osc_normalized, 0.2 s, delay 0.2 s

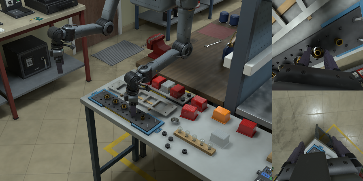R 540 -246 208, 0 0 -100, -63 -78 0, 94. L 398 197 38, 0 0 -100, 64 77 0, 44. Base. Camera 1418 1213 1154, -59 -58 -56, -69 72 -1

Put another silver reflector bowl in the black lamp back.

[0.000, 0.000, 0.000, 0.000, 0.000, 0.000, -1.00, 0.000, 0.000, 0.000, 0.000, 0.000, 0.000, -0.26, 0.000, 0.000, 0.000]
